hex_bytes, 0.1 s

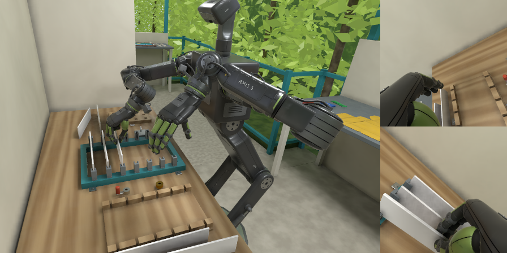R -257 488 850, -7 100 1, -91 -6 -41, 0, tips 15 38 124, 23 54 126, 6 53 126, -10 40 57, -22 42 51. L -30 328 587, 0 100 0, 80 0 60, 96, tips 15 12 123, 21 -106 124, 4 -106 125, -13 -107 122, -28 -104 102. Base. Camera 1434, 3 43 90, 100 -7 0

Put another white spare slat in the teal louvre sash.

7FC7FE84F80A82D802FFF800800800800800800800800800800800800800800800800800800800800800000800800800800800800800800800800800800800800800800800800
